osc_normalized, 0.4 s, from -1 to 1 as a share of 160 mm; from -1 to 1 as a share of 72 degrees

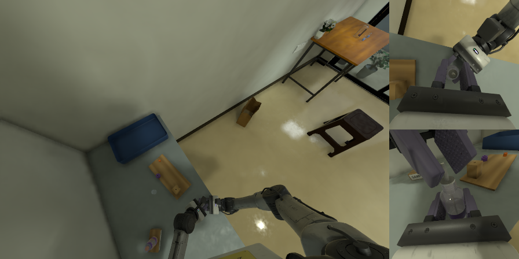R 174 -41 53, 26 96 -9, 97 -26 0, 38. L 176 -49 123, 27 -59 -76, -91 -42 0, 28. Base. Camera 220 -14 986, 43 -10 -90, -23 -97 0

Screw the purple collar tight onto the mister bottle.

[0.000, 0.000, 0.000, 0.000, 0.000, 0.000, 0.98, 0.010, 0.008, 0.142, 0.011, 0.008, 0.000, 0.40, 0.000, 0.000, 0.000]
